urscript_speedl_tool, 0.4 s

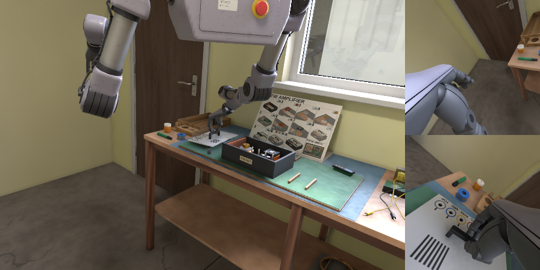R 94 468 1431, 0 100 0, -81 0 59, 7, tips 15 35 123, 21 57 125, 5 57 124, -11 40 61, -27 38 55. L -387 182 1131, 0 100 0, 33 0 -94, 96, tips 15 12 123, 26 -105 124, 5 -106 125, -16 -106 122, -40 -102 103. Base. Camera 536, 2 32 95, 100 -7 0

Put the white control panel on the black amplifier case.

speedl(in_tool([0.009, -0.029, -0.141, 0.00, 0.00, -0.16]), a=5) # right
rq_move(255) # right
set_thumb([0.000, 0.000, 0.000]) # right
set_index([0.000, 0.000, 0.000]) # right
set_middle([0.000, 0.000, 0.000]) # right
set_ring([0.000, 0.003, -0.010]) # right
set_little([0.000, 0.003, -0.005]) # right
speedl(in_tool([0.000, 0.000, 0.000, 0.00, 0.00, 0.00]), a=5) # left
rq_move(0) # left
set_thumb([0.000, 0.000, 0.000]) # left
set_index([0.000, 0.000, 0.000]) # left
set_middle([0.000, 0.000, 0.000]) # left
set_ring([0.000, 0.000, 0.000]) # left
set_little([0.000, 0.000, 0.000]) # left
set_base([0.000, 0.000, 0.000])
